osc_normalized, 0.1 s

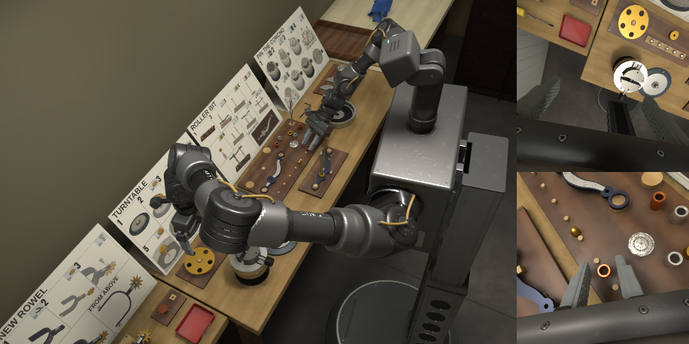R 470 -385 890, 36 53 -77, 82 -57 0, 34. L 549 315 1230, 0 0 -100, 0 -100 0, 110. Base. Camera 34 868 2261, 32 -58 -75, -93 -36 -12

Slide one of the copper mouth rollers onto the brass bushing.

[-0.001, -0.001, -0.017, 0.000, 0.000, 0.000, 0.38, 0.000, 0.000, 0.000, 0.000, 0.000, 0.000, -1.00, 0.000, 0.000, 0.000]
